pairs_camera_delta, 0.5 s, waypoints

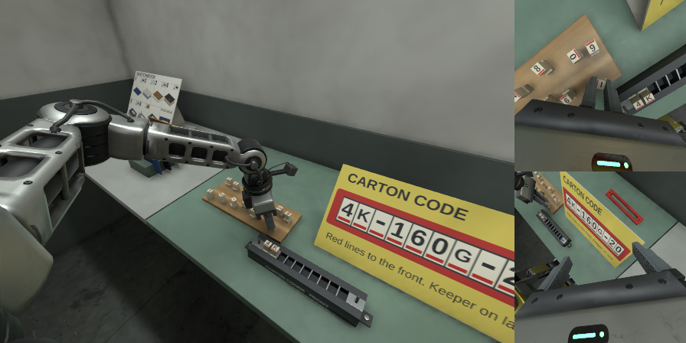R 451 60 196, -23 34 91, 93 -20 31, 110. L 34 132 572, 24 79 56, 12 55 -82, 14. Base. Head 29 34. Camera 473, 0 -83 -55

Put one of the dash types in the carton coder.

R: position x=+0 y=+0 z=+0 rotation rx=+0.0 ry=-0.1 rz=-0.1 | L: position x=+3 y=-38 z=-41 rotation rx=+0.1 ry=-18.3 rz=-12.4 grip=-4 | base forward=+0 left=+0 turn_left=+0.0
